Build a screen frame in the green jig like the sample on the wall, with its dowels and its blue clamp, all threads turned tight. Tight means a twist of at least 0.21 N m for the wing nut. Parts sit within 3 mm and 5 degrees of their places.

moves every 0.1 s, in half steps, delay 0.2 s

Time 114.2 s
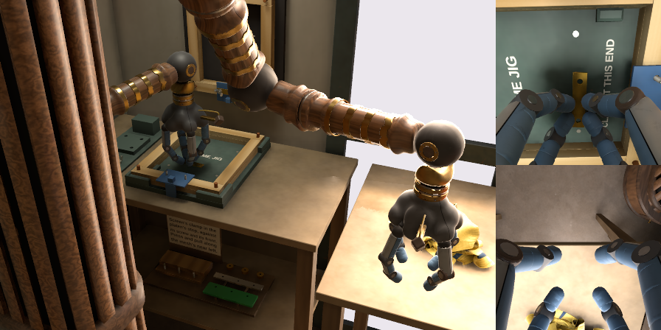C531 R580688459500600500463500593065t500458679i542500679m500542679r458500679e500618526 L454710605499600499538500407018t500519678i518498677m502482677r481502678e382640529

L497516499
L497510499t500499499i498502499m498502499r503498498
Lt500505500i505502500m498495500r496498499
L497500499t500511501i513502502m498488502r488498501
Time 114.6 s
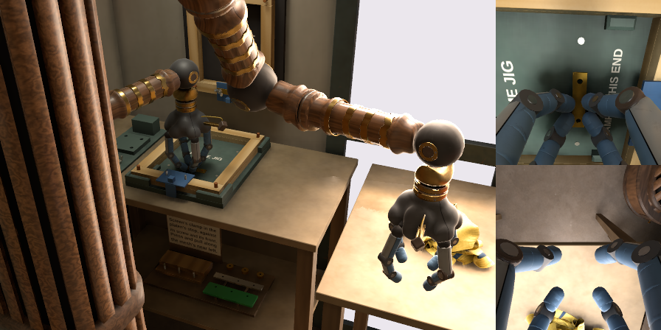C531 R580688459500600500463500593065t500458679i542500679m500542679r458500679e500618526 L455715604500600499541499409018t500519678i518498677m502482677r481502678e383640530

Lt500513502i515501502m498486502r486498502
Lt500509501r489499502
hold
Lt500501500m500496500
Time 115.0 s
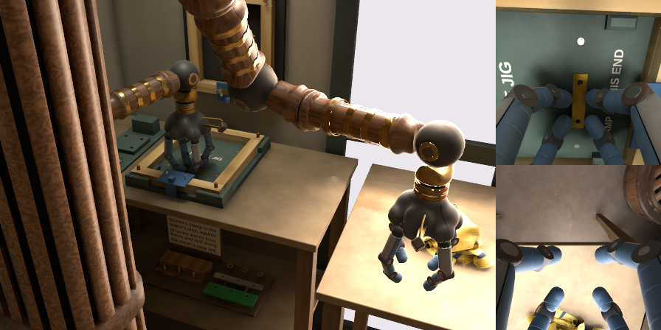C531 R580688459500600500463500593065t500458679i542500679m500542679r458500679e500618526 L455715604500600499541499409040t500531679i529500678m500471678r470500679e383640530

hold
Lm500497500
Lm500499500
Lm500501500
hold
L497498499
L499494498r499500500
L503486497
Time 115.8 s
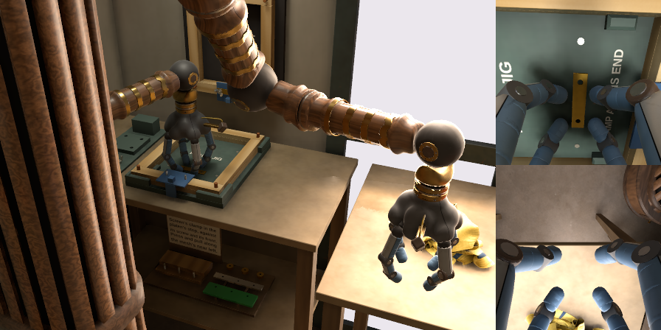C531 R580688459500600500463500593065t500458679i542500679m500542679r458500679e500618526 L455715604500600499541499409046t500533679i532500679m500467679r468500679e383640530

L506476495
L506476495
L504482498
L502490499r501500500
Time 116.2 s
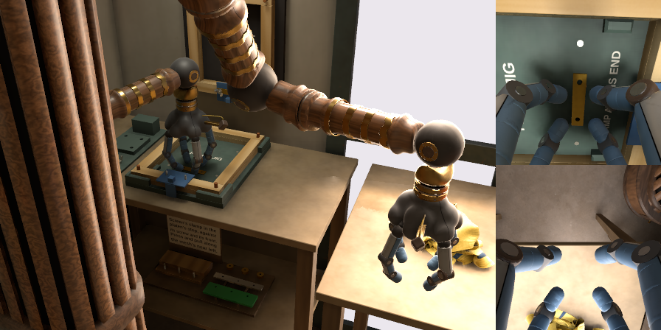C531 R580688459500600500463500593065t500458679i542500679m500542679r458500679e500618526 L456712604500600499541499409046t500533679i533500679m500467678r467500679e383640530

hold
hold
hold
hold
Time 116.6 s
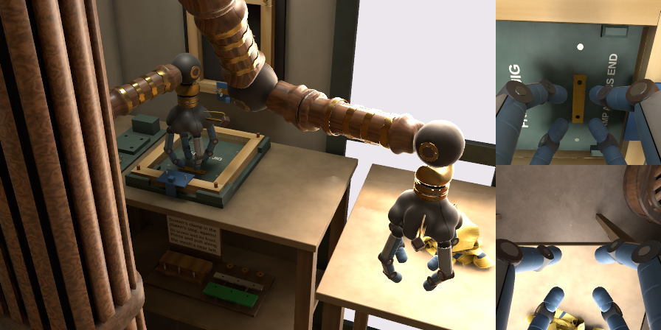C531 R580688459500600500463500593065t500458679i542500679m500542679r458500679e500618526 L457710604500600499541499409046t500533679i533500679m500467678r468500679e384640530

hold
L496498500
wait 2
L497500499
L497500499502502499500
L497504499502506499500
L497514497500506500500
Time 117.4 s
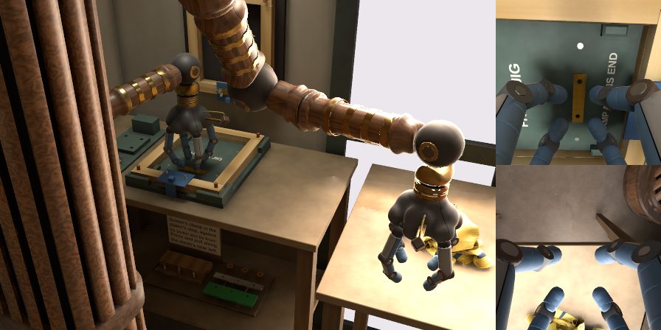C531 R580688459500600500463500593065t500458679i542500679m500542679r458500679e500618526 L457710604500600499541499409046t500533679i533500679m500467678r468500679e383640530

L497524497500506500500t500497500i497500500m500502500r503500500
L497522499t500491500i492500500m500508500r509500500
L497516499t500488500i488500500m500511500r512500500
Lt500488500i488500500m500512500r513500500
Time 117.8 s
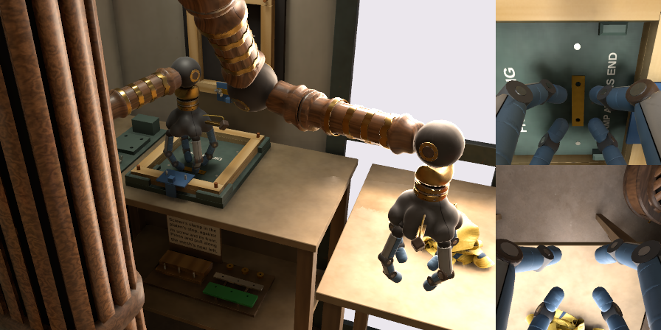C531 R580688459500600500463500593065t500458679i542500679m500542679r458500679e500618526 L457713603500600499537499407045t500532679i533500679m500468678r468500679e383640530

Lt500494500i495500500m500507500r506500500
Lt500496500i494500500m500505500r505500500
L498502501t500498498i497500498m500502498r503500498
Lt500495497i493500496m500506496r508500496
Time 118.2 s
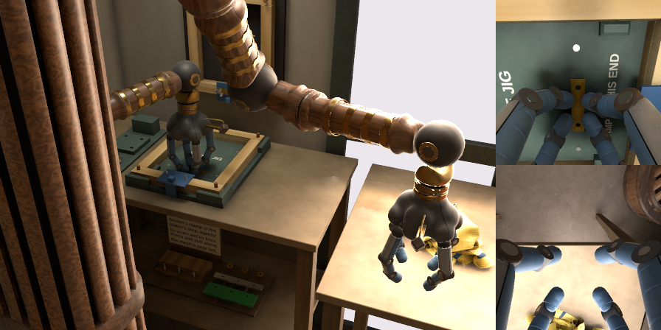C531 R580688459500600500463500593065t500458679i542500679m500542679r458500679e500618526 L457715603500600500536500407021t500519679i521500679m500479679r480500679e383640530

Li493500496m499507496
hold
hold
hold
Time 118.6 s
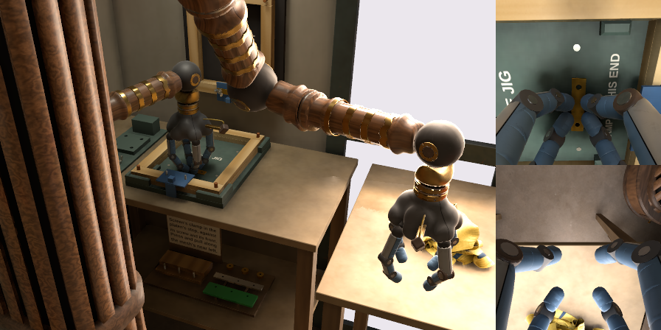C531 R580688459500600500463500593065t500458679i542500679m500542679r458500679e500618526 L457715603500600499536500407017t500517678i518498678m502481678r482502678e383640530

L497490499
L496476495
L490454483494498501500
L482438464486498504500
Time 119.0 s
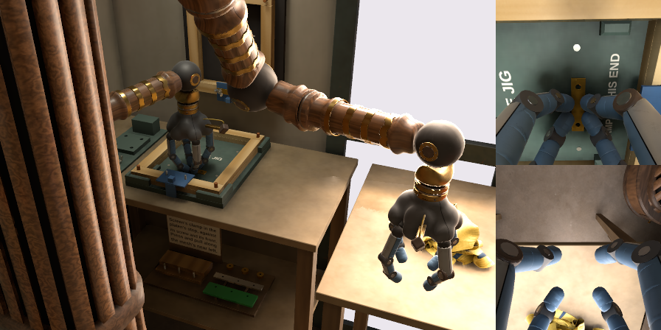C531 R580688459500600500463500593065t500458679i542500679m500542679r458500679e500618526 L457715603500600500536500407016t500517678i518498678m502481678r482502678e383640530

L471448441478496510500
L464468426473496512500
L472484438478496510500
L483494462485498507500
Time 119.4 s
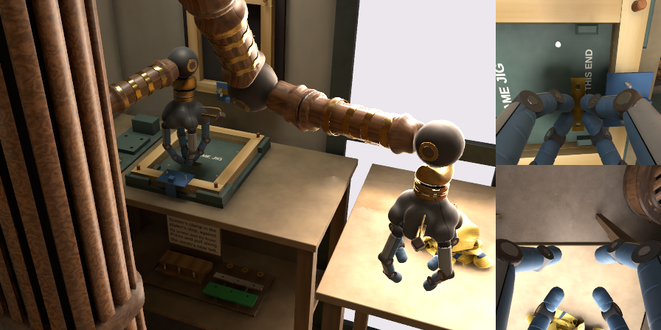C531 R580688459500600500463500593065t500458679i542500679m500542679r458500679e500618526 L453704596497600491538493408016t500517678i518498678m502481678r482502678e381640529

L490500483
L496500495496500502500
hold
L497498499498500501500
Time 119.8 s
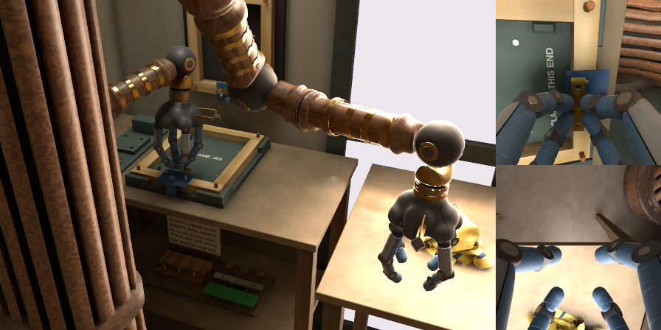C531 R580688459500600500463500593065t500458679i542500679m500542679r458500679e500618526 L449702586492598480540485410016t500517678i518498678m502481678r482502678e380641527

hold
L497500499
L495502494498502501500
L492502488
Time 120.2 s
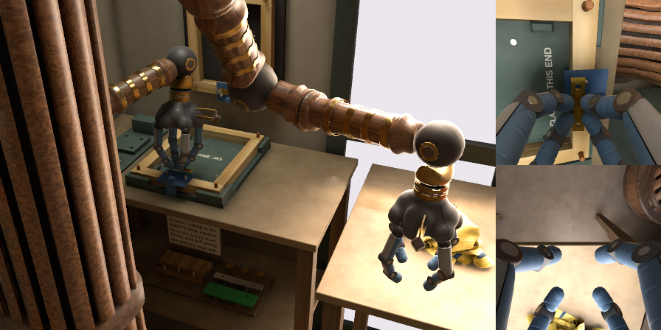C531 R580688459500600500463500593065t500458679i542500679m500542679r458500679e500618526 L449702586491597479540484410016t500517678i518498678m502481678r482502678e380640528

L492502486496502500500
L492502488496502500500
L494502492
L496500495498502501500
